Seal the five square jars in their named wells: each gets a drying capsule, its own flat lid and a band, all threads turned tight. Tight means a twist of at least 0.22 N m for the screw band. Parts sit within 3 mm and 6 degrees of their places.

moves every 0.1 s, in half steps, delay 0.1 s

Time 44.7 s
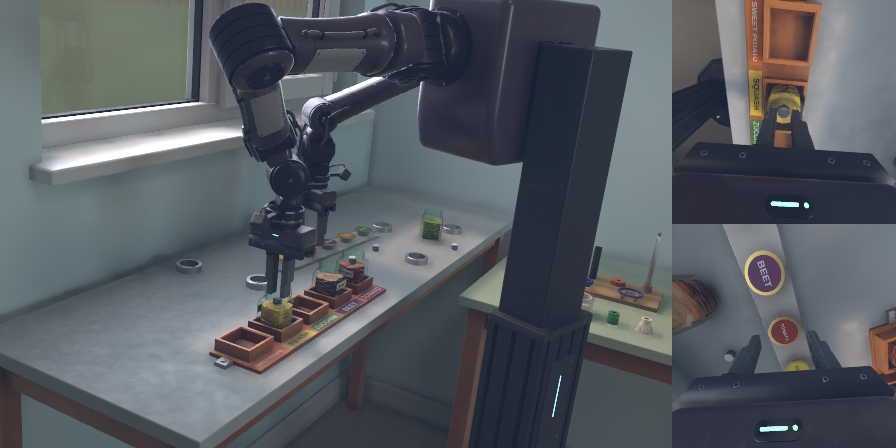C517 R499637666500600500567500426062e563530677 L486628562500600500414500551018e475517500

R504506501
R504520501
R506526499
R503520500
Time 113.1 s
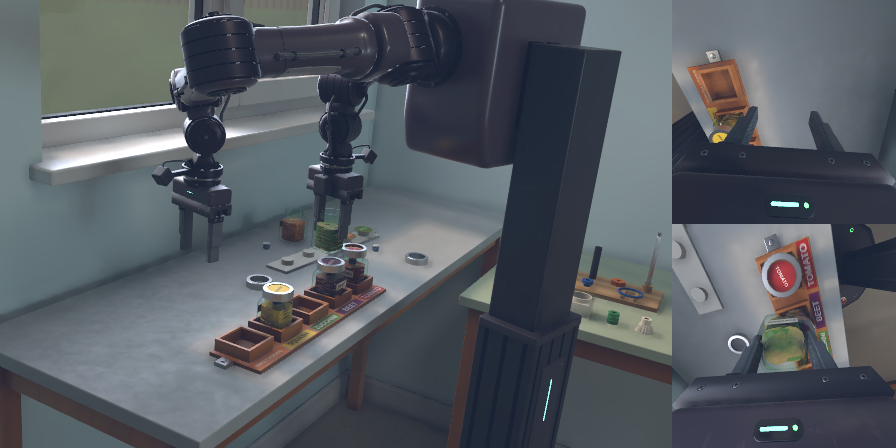C517 R503613604500600500573500432056e534515659 L446614557500600500427500568068e462521486

B501550542
B501549541
B501545539
B501540535
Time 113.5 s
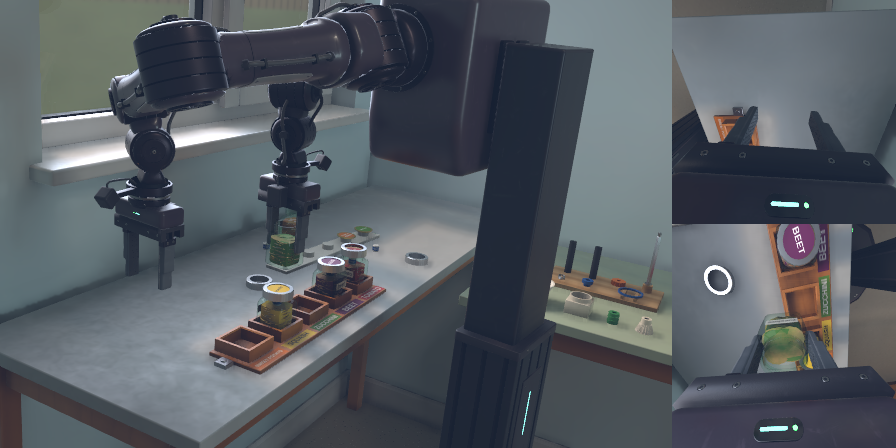C517 R483614578500600500582500442056e507515638 L433614524501600500418500558068e458521456

B501533528
B501524520
R504498505 B500514512
hold
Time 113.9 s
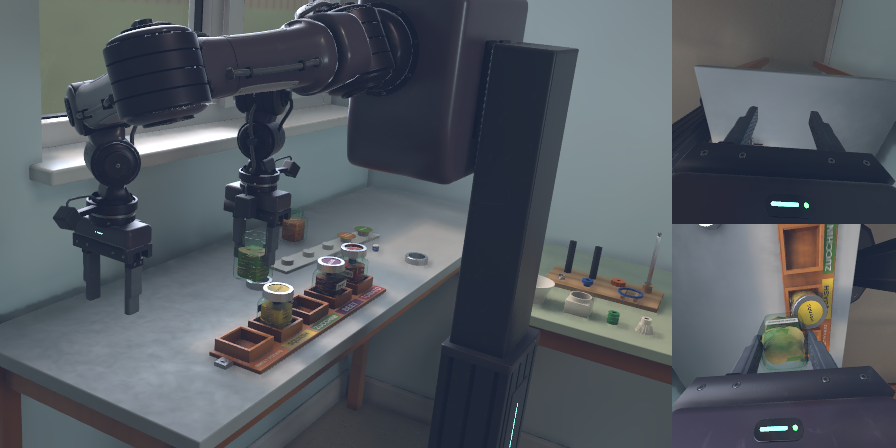C517 R473614561501600500586500449056e495515625 L427614503501600500414500551068e457521441

hold
hold
hold
hold
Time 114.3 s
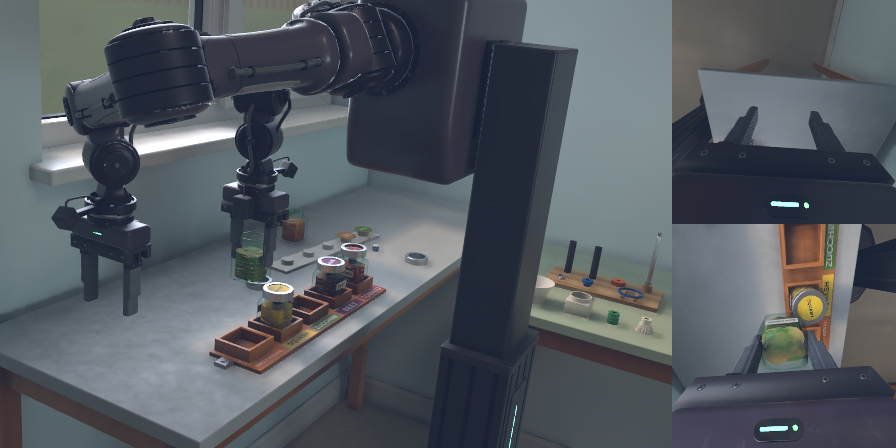C517 R474613562500600500586500449056e495515625 L428614504500600500414500551068e458521441

hold
hold
hold
hold
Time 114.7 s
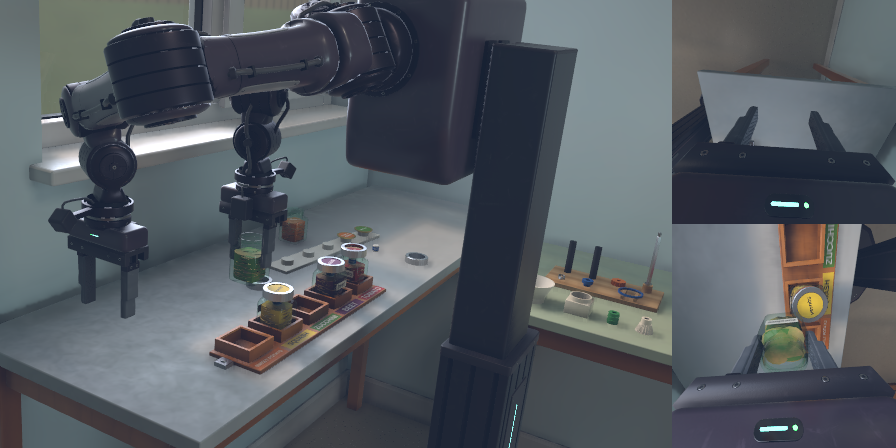C517 R473613561500600500586500449056e495515625 L427614503501600500414500551068e458521441

hold
R514494511
R529488522
R550480540
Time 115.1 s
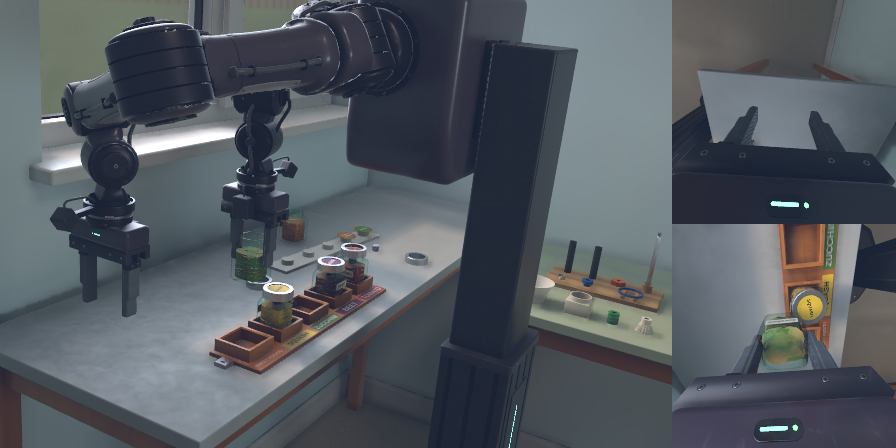C517 R475613563500600500586500449056e496515628 L427614503500600500414500551068e458521441

R568478557
R572488560
R569504555e537492551
R553530543e528510536
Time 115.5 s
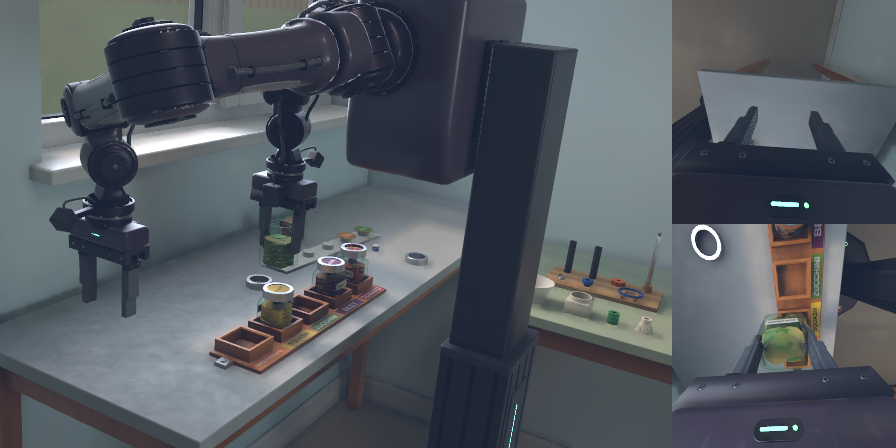C517 R489610574500600500586500449056e505512642 L428614503500600500414500551068e458520441

R537556528e519534525
R528570519e512542514
R522570517
R517554513
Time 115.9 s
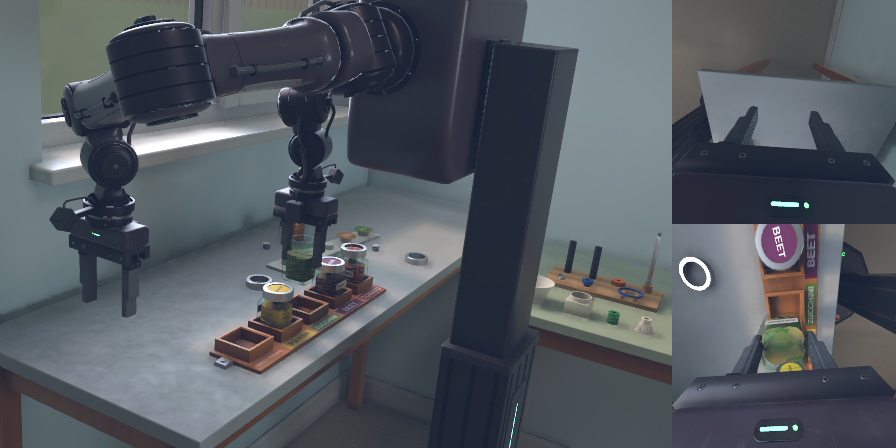C517 R497623581500600500586500449056e508521645 L427614503500600500414500551068e458520441

R513532510
R508514506
hold
hold
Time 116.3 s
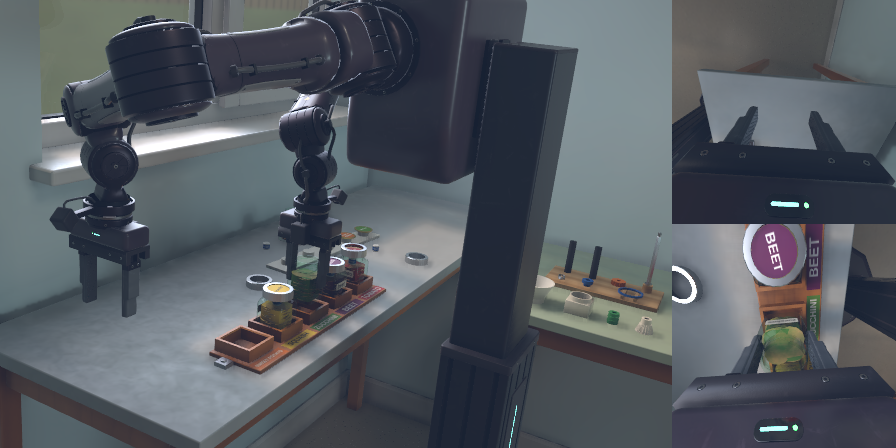C517 R499630582500600500586500449056e509524646 L427614503500600500414500551068e458520441

hold
R502506501
R503516500
R503524500
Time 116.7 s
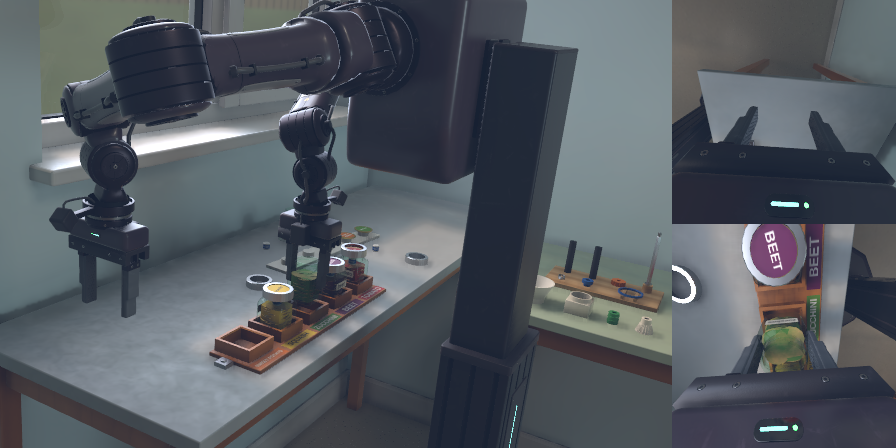C517 R499631582500600500586500449056e509525645 L427614503500600500414500551068e458520441

R502530501
R503526500
R502518501
hold
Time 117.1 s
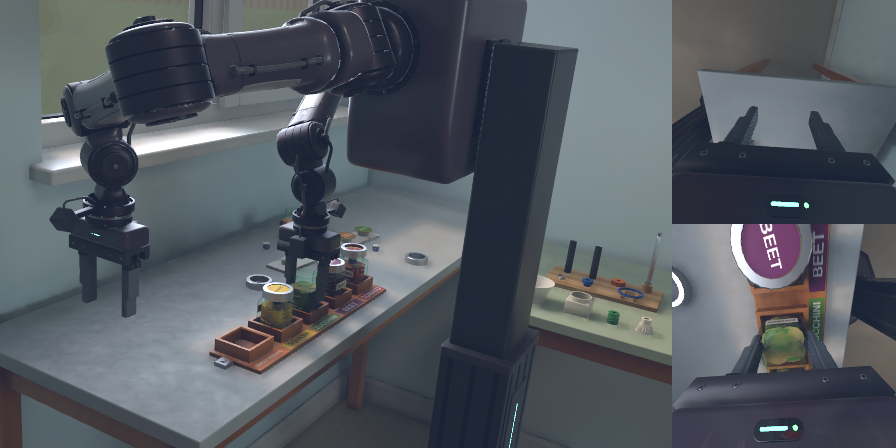C517 R498637582500600500586500449056e509528644 L427614503500600500414500551068e458520441

R504502501
R504500501500498500500
hold
hold
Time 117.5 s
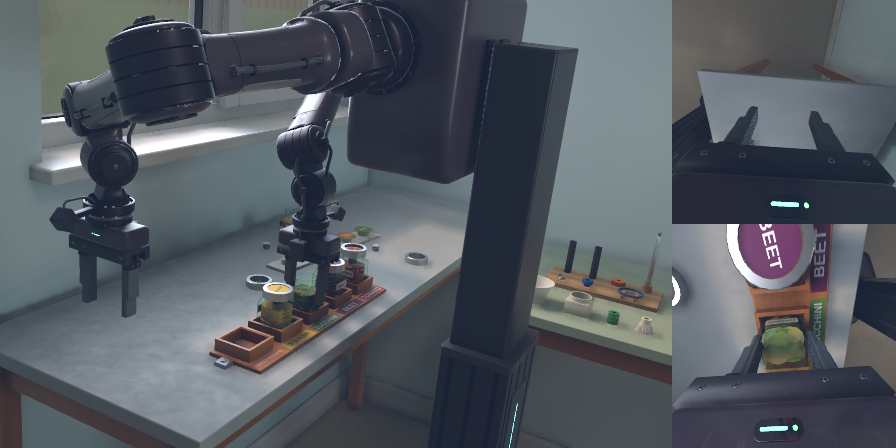C517 R499638582500600500586500450056e509529644 L427614503500600500414500551068e458520441

R502500501500500500518
hold
hold
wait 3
R503498500
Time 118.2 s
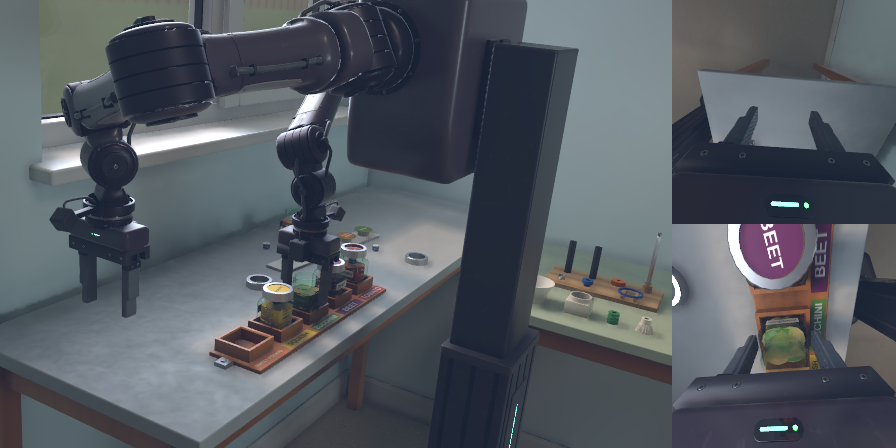C517 R498638582500600500586500450074e509529644 L427614503500600500414500551068e458520441

R503484500
R504466501e496474502
R504442505
R502424511 L503498500
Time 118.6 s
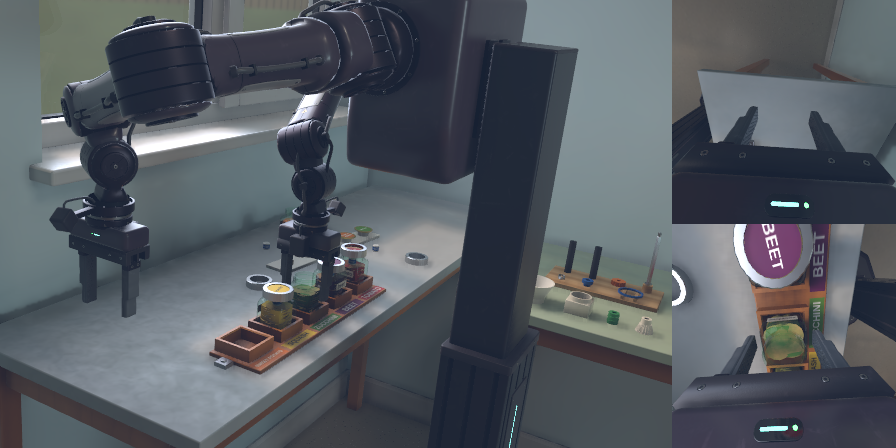C517 R499634582500600500586500450074e509526645 L427614503500600500414500551068e458521441

R499424532
R498438552500502500500
R497462580
R494486604e579464555
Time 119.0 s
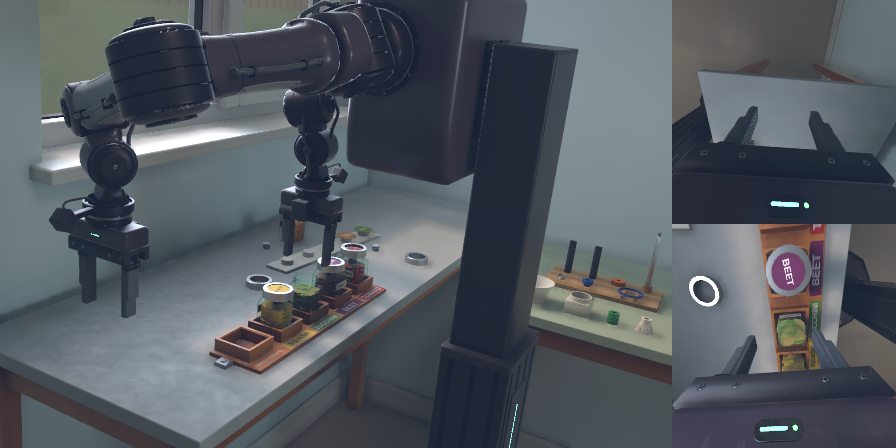C517 R498617591500600500586500449074e520513656 L427614503500600500414500551068e458521441

R494502614
R493506615500502500500
R493506615
R493508618e581512529
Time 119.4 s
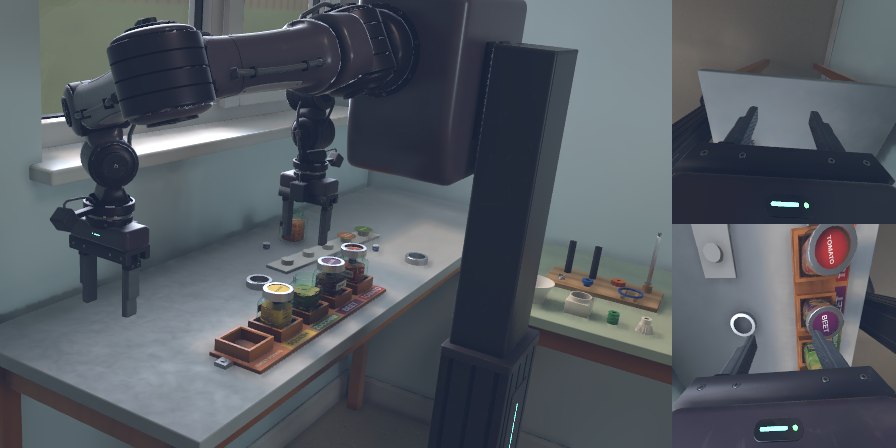C517 R496618617500600500586500448074e539510665 L427614503500600500414500551068e458521441

R493508618e571512522
R494508616500502500500e557514514
R491508617502502501500e544514508 Le498506503
R493508618
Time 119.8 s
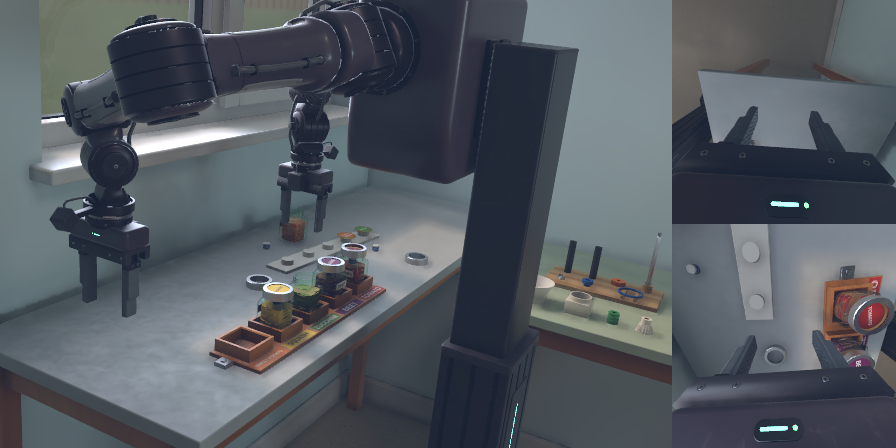C517 R493620643500600499585500448074e553513669 L428614503500600500414500551068e458521441

R493508618502502501500
R493508615
R493506615500502500500
R493506615
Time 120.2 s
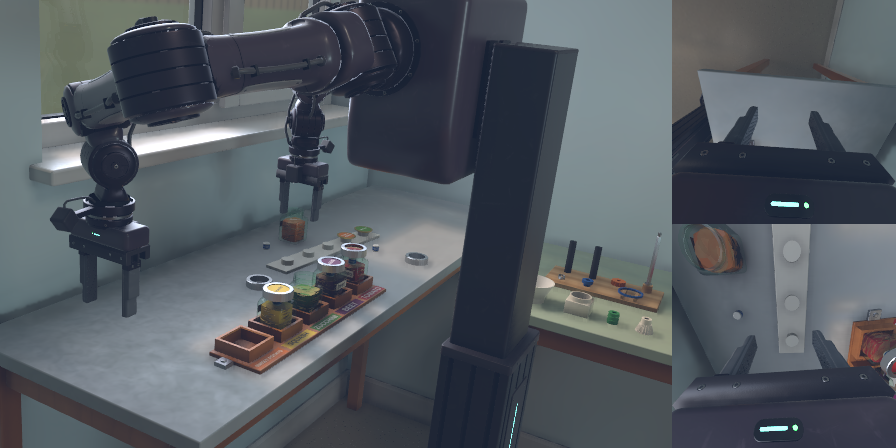C517 R491622669500600499585500447074e555514669 L428614503500600500414500551068e458521441

R491506611e462500496
R491506604e458512493
R494502581502502501500e468520493
R500502550e478518493
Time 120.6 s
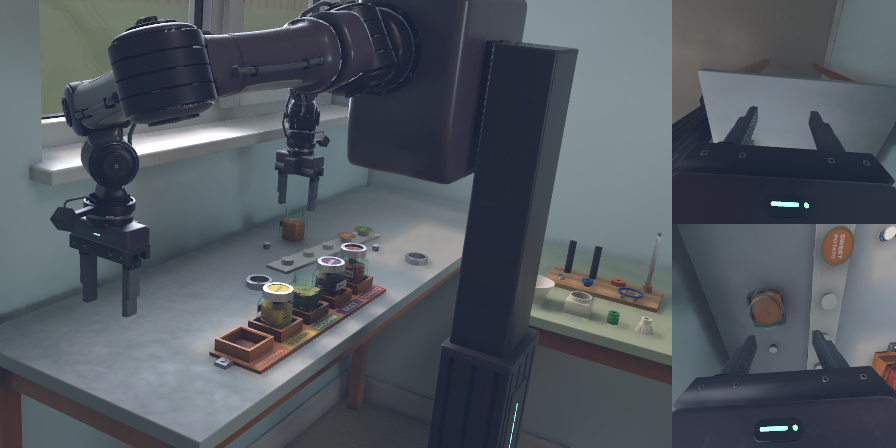C517 R489624694500600499584499446074e548516668 L427614503500600500414500551068e458521441

R500500523
hold
hold
hold
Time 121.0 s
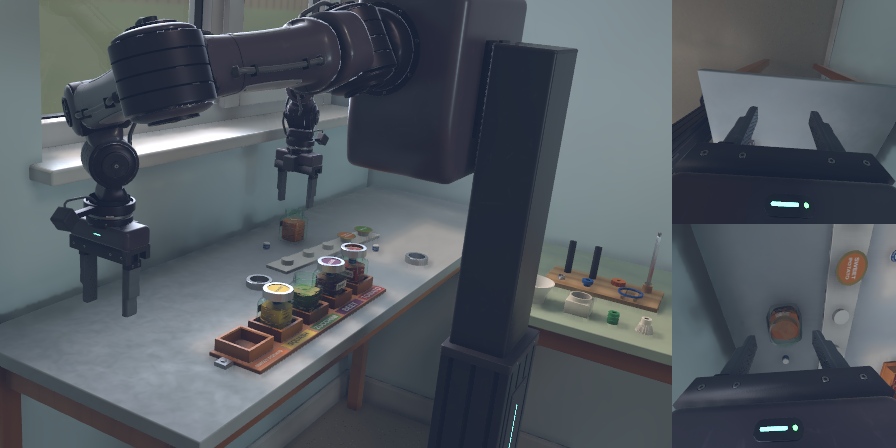C517 R489624698500600499584500446074e547517668 L428614503500600500414500551068e458521441

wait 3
R502500497
hold
hold
R501498498
hold
R501510498
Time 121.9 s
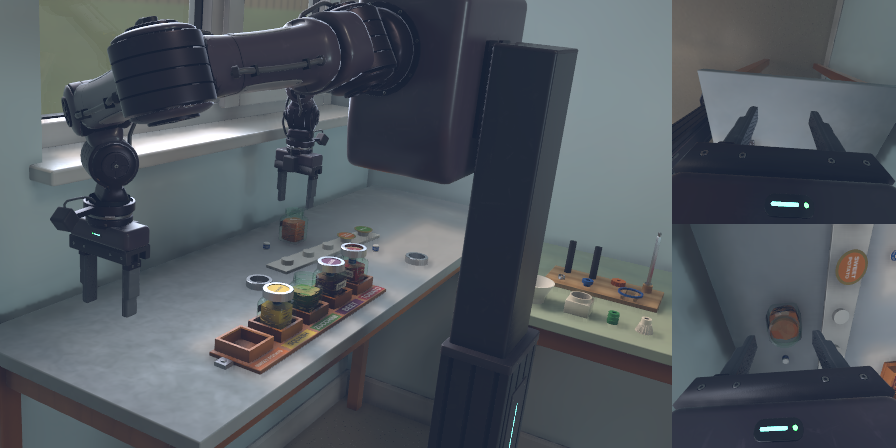C517 R489624698500600500584500446074e547517668 L428614503500600500414500551068e458521441

R504534498
R504552498503498500500
R503556500
R501548498500500500500
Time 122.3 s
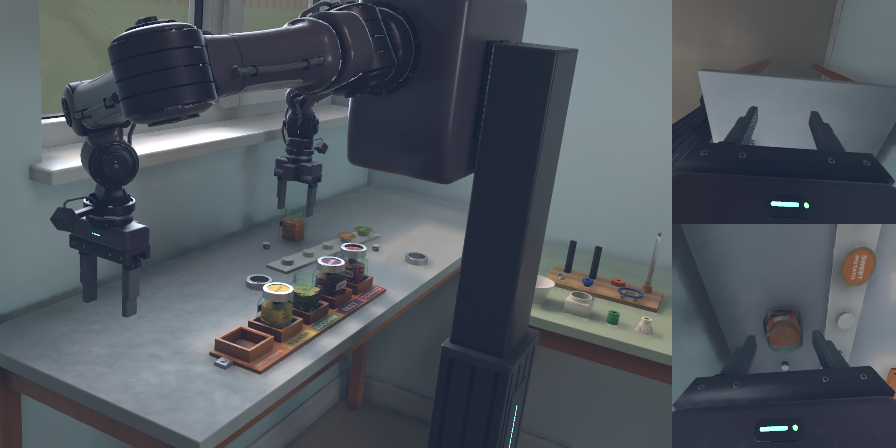C517 R489631698500600500584500446074e545521667 L428614503500600500414500551068e458521441

R501536498
R501520498
R501506498
hold
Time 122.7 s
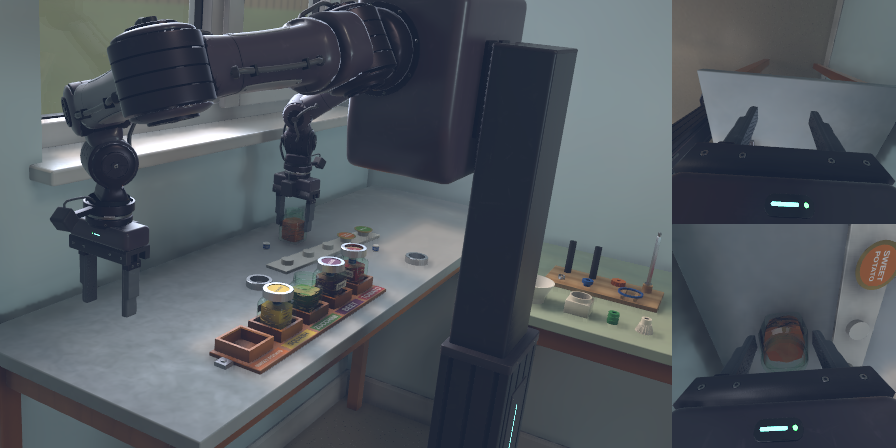C517 R489640698500600500584500446074e541526665 L427614503500600500414500551068e458521441

R503498500
hold
R503498500500500500471
hold
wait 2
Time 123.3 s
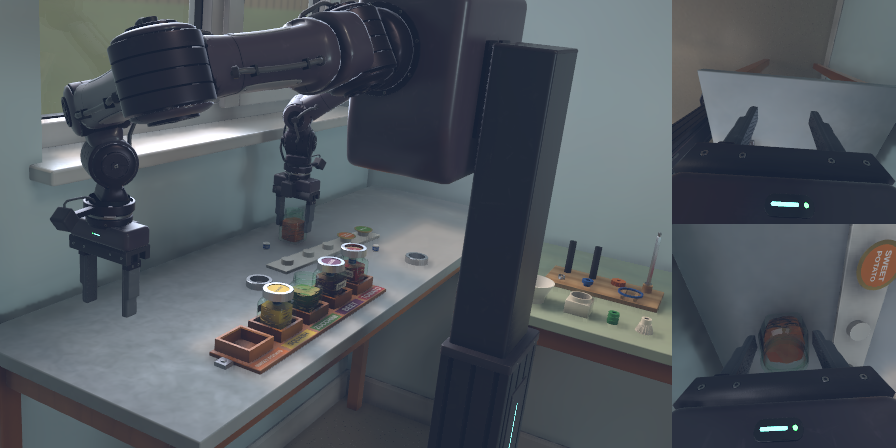C517 R489640698500600500584500446074e541526665 L427614503500600500414500551068e458521441

hold
hold
hold
hold
R502490497
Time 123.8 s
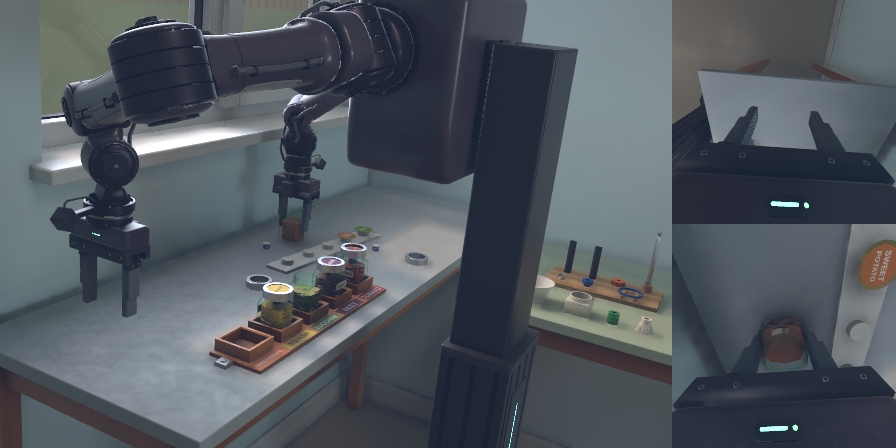C517 R489640698500600500584500446056e541526665 L428614503500600500414500551068e458521441

R502476497
R500460480
R498450456
R496452426
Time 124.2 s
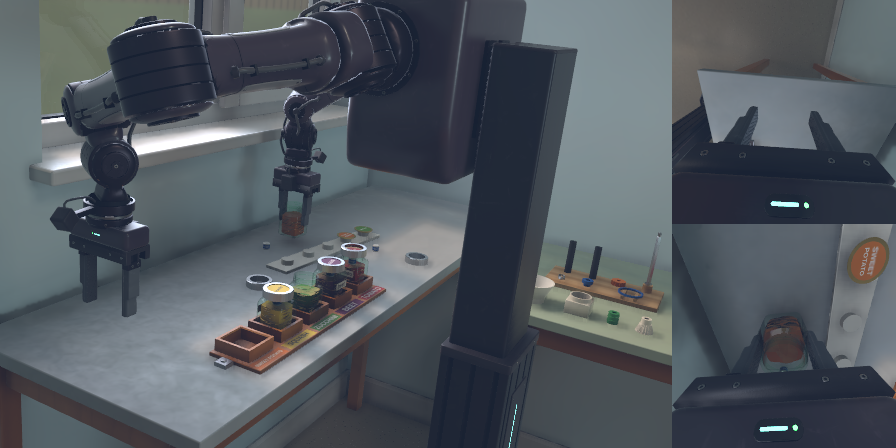C517 R489632694500600500584500446056e546521667 L427614503500600500414500551068e458521441

R493466397e519474505
R491476380500498500500
R489478376
R489478376
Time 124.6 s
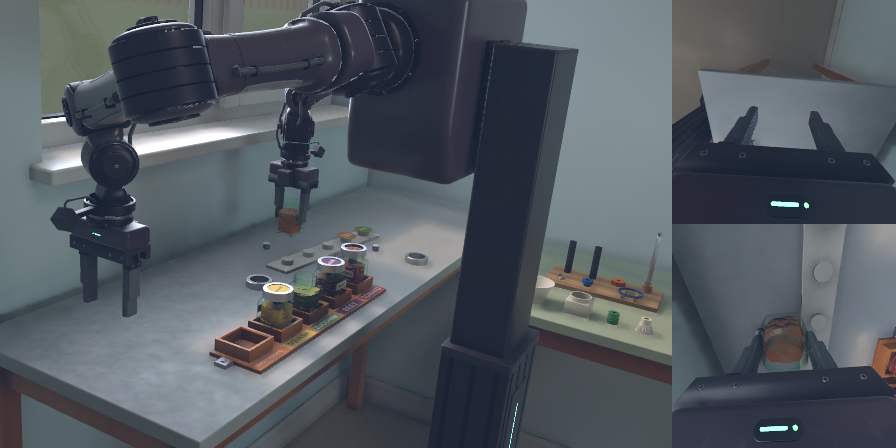C517 R486626668500600501585501447056e550518668 L428614503500600500414500551068e458521441

R491478377
R492478376e463496492
R490478374
R490478374498498499500
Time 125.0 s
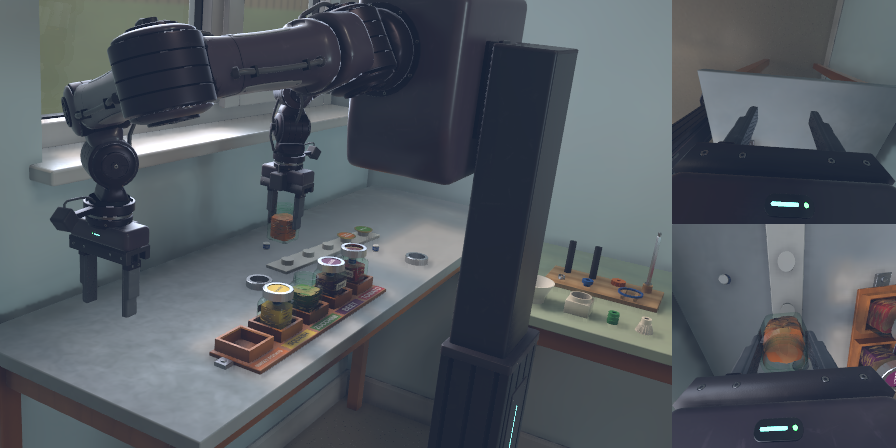C517 R484622644500600501585501447056e546517668 L428614503500600500414500551068e458521441

R491478377
R491478377
R491478377500498500500e421504462
R491478377e415502453
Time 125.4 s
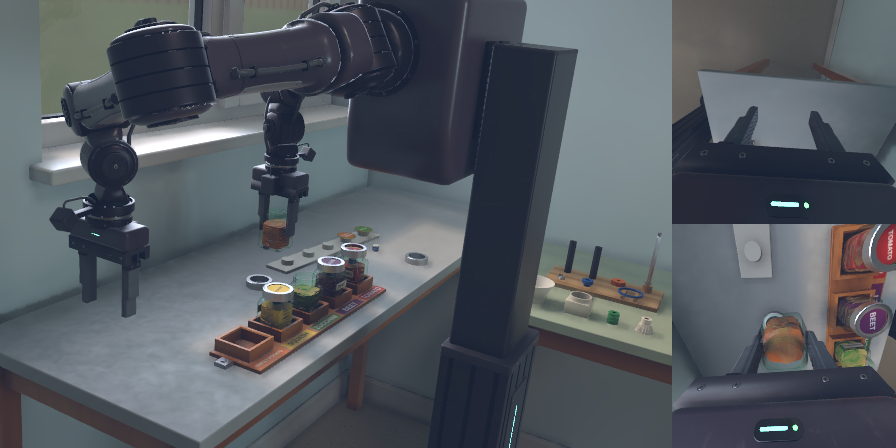C517 R481617613500600501585500448056e528519661 L427614503500600500414500551068e458521441

R491476377e412492443
R491478377e411482432
R491478377499498502500e411468419
R492478378e420472411 Le495498504
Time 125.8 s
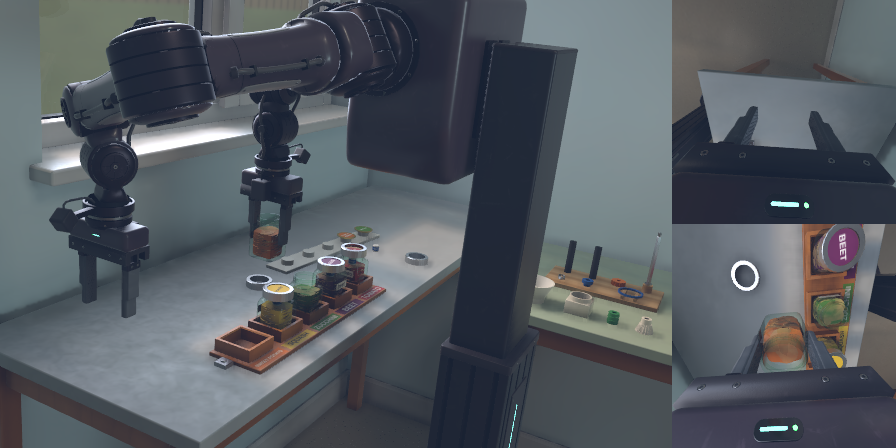C517 R478612585500600501586500449056e508515645 L427614503500600500414500551068e458520441

R492478378e428476403
R491480380e437478394
R490486384e449492398
R494508400e464518409
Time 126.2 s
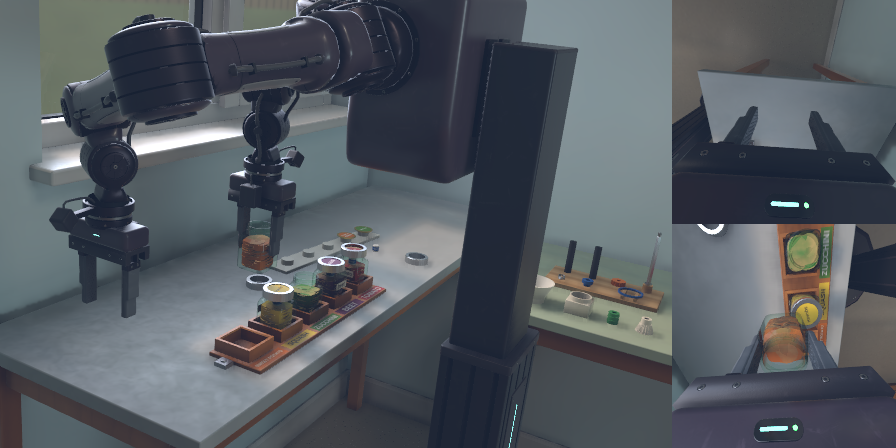C517 R476609558500600501586500449056e494511623 L427614503500600500414500551068e458520441

R497538422e473532424
R498564443e485552441
R499578459e492564448
R499574472499498502500e498558460
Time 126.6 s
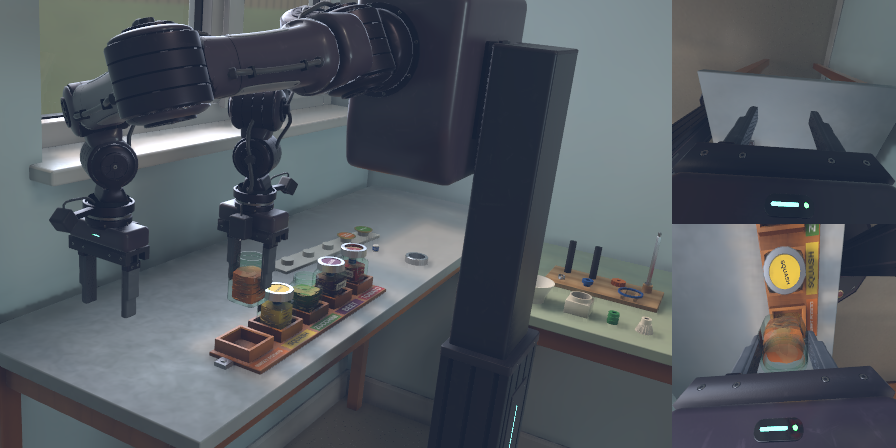C517 R474622543500600500586500449056e490521608 L427614503500600500414500551068e458521441

R501554483e503550477
R502528491e504538488
R502508497500500500500e504520495
hold
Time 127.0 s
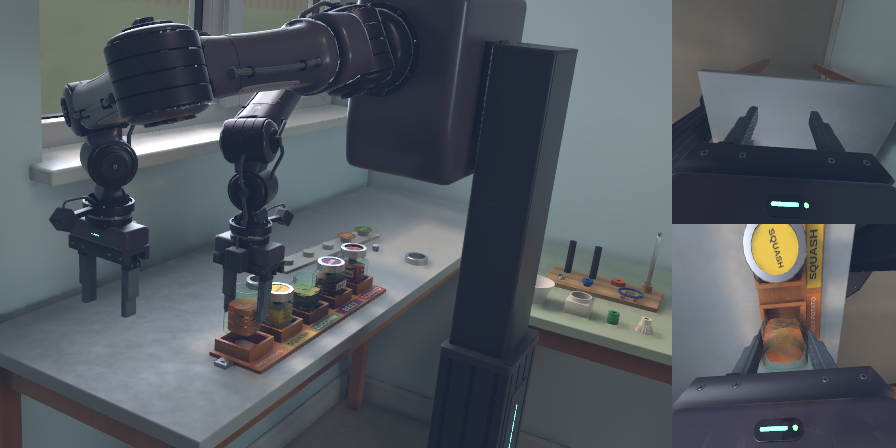C517 R474630541500600500586500449056e491529605 L427614503500600500414500551068e458520441

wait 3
R504498501
R505498504
hold
hold
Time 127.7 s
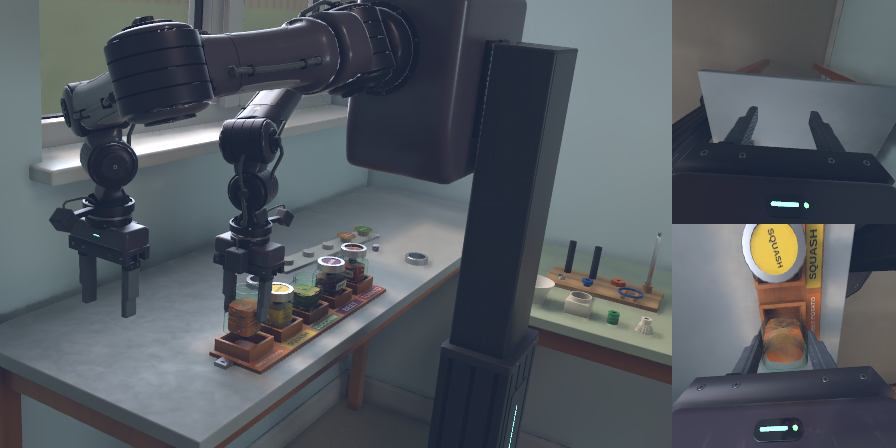C517 R474630541500600500586500449056e491529605 L427614503500600500414500551068e458520441

hold
R504506501
R504514501
R504524501e505526496
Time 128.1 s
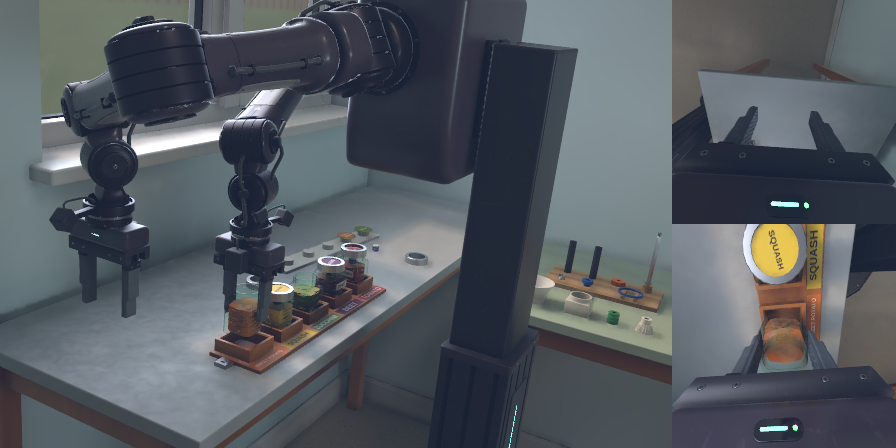C517 R474630541500600500586500449056e491530605 L427614503500600500414500551068e458520441

R502530501e508536499
R502526501e506528495
R503518500
R504508501
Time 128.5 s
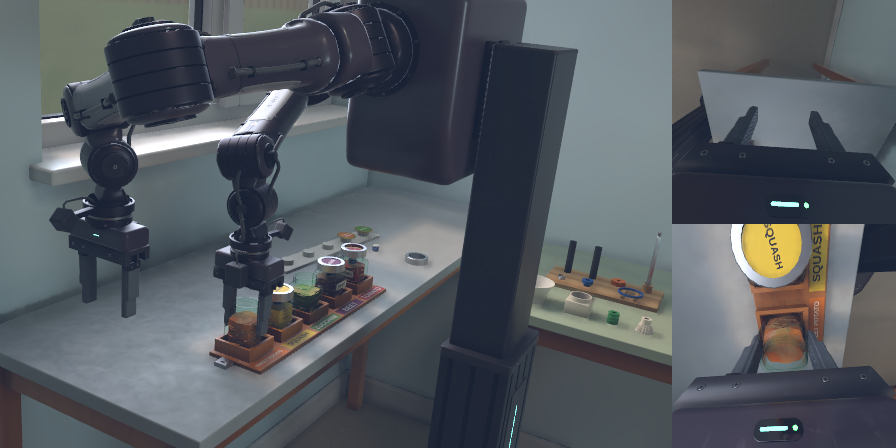C517 R474637541500600500586500449056e493536605 L427614503500600500414500551068e458520441

hold
hold
R502500501500500500512
hold
hold
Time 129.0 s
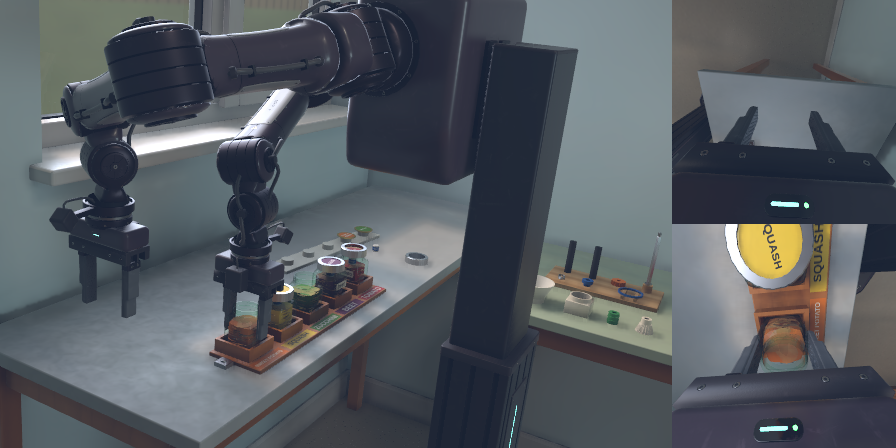C517 R475638541500600500586500449056e493536605 L427614503500600500414500551068e458521441

hold
R503496500
R504482501
R504462501
